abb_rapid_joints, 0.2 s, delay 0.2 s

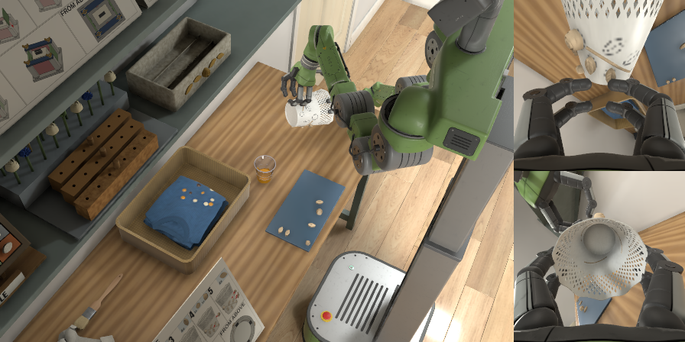R joints 50 -10 54 7 137 -135 58, 437 -246 161, 57 81 13, 62 -32 -71, 112, tips 18 -64 147, 18 64 147, -18 64 147, -18 -62 147. L joints -48 33 44 22 25 -126 52, 517 -158 232, 20 27 -94, -80 60 0, 20, tips 19 18 130, 18 -18 131, -18 -18 131, -18 18 131. Torso joints 824. Base. Camera -22 1138 1606, 28 -55 -78, -87 -49 3
T_ROB_R: MoveAbsJ [49.9,-10.2,54.1,7.1,137.1,-134.9,57.7], vmax, fine, tool0;
T_ROB_R: g_MoveTo 112.0;
T_ROB_R: Set_thumb [18.4,-64.4,147.0];
T_ROB_R: Set_index [18.4,63.6,146.9];
T_ROB_R: Set_middle [-18.4,63.7,146.9];
T_ROB_R: Set_ring [-18.4,-62.2,147.1];
T_ROB_L: MoveAbsJ [-47.6,32.6,43.7,21.6,25.0,-125.9,51.7], vmax, fine, tool0;
T_ROB_L: g_MoveTo 19.9;
T_ROB_L: Set_thumb [18.8,17.8,130.1];
T_ROB_L: Set_index [18.4,-18.1,130.6];
T_ROB_L: Set_middle [-18.4,-17.6,130.7];
T_ROB_L: Set_ring [-18.4,17.8,130.8];
Set_torso [824.0];
Set_base [0.0,0.0,0.0];

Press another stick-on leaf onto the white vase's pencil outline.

T_ROB_R: MoveAbsJ [49.7,-9.9,53.9,6.9,137.8,-135.3,57.8], vmax, fine, tool0;
T_ROB_R: g_MoveTo 97.0;
T_ROB_R: Set_thumb [17.5,-37.4,150.0];
T_ROB_R: Set_index [19.4,21.6,147.9];
T_ROB_R: Set_middle [-17.4,20.6,147.9];
T_ROB_R: Set_ring [-17.4,-25.3,148.1];
T_ROB_L: MoveAbsJ [-47.9,29.3,47.6,22.4,26.2,-128.0,53.0], vmax, fine, tool0;
T_ROB_L: Set_thumb [17.8,17.8,131.1];
T_ROB_L: Set_index [18.4,-18.0,131.0];
T_ROB_L: Set_middle [-18.4,-17.8,130.9];
T_ROB_L: Set_ring [-18.4,18.1,130.9];
Set_base [-0.1,0.0,0.0];
